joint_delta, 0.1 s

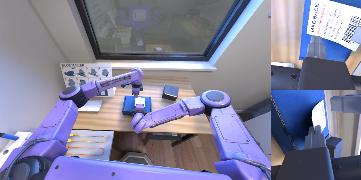R joints 87 16 65 120 -122 -111 62, 460 5 118, 82 1 -57, 57 0 82, 0. L joints 79 19 96 80 -65 -110 7, 538 38 128, 0 0 -100, -100 -1 0, 0. Torso joints 777. Base. Head 5 50. Camera 127 7 689, 64 6 -77, 9 -100 0

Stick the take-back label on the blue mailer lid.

R485492485489481504510501 L469442493441449539483500 B500500500 E500501
